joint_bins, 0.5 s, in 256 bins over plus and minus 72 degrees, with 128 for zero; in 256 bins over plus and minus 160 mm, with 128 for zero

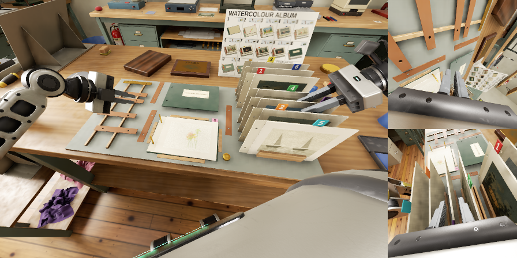R joints 68 118 -80 110 -37 67 -86, 280 -426 162, 33 63 -71, 88 -47 0, 30. L joints 55 34 -51 92 79 -61 -95, 548 53 116, 32 -68 -66, 55 -44 71, 10. Torso joints 428. Base. Head -20 52. Camera 111 -26 434, 58 -21 -79, -34 -94 0

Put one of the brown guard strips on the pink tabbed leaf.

128 128 128 128 128 128 128 70 150 115 117 98 124 98 136 23 128 128 128 128 128 128
